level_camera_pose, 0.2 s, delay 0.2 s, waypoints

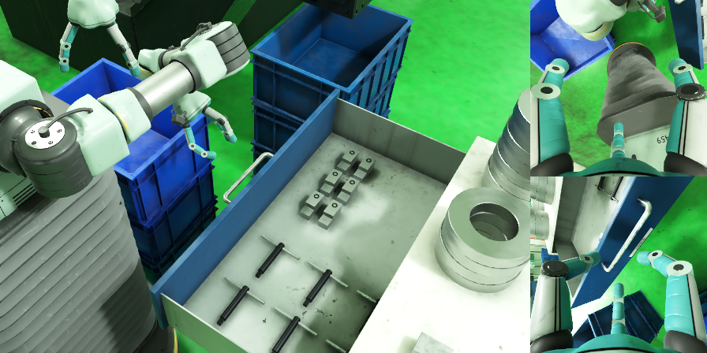R -86 920 908, 66 63 -40, -53 77 35, 61, tips 0 -38 146, 33 19 147, -33 19 147. L -318 668 906, 0 100 0, 83 0 -56, 142, tips 0 82 147, 71 -41 147, -71 -41 147. Camera 1106, 1 75 66, 100 -1 0
R479730477566563460447577535061t500500500i500500500m500500500 L420667477500600500583500444142t500500500i500500500m500500500

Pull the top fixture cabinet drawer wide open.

done
